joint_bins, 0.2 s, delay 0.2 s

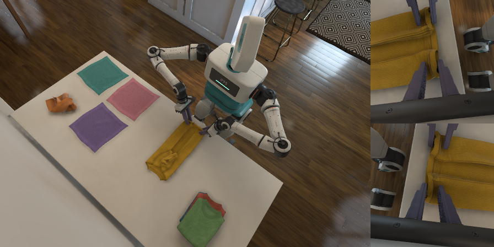R joints 77 51 -88 131 -101 61 -16, 344 -57 818, 6 46 -88, 99 7 11, 24. L joints 95 50 -109 135 -106 50 2, 336 58 818, 13 -45 -88, -99 -7 -11, 24. Torso joints 280. Base. Camera 970 332 2128, -40 -26 -88, -67 73 9

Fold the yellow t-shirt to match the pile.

127 129 128 129 124 126 128 33 129 128 128 129 124 130 130 33 128 128 128 128
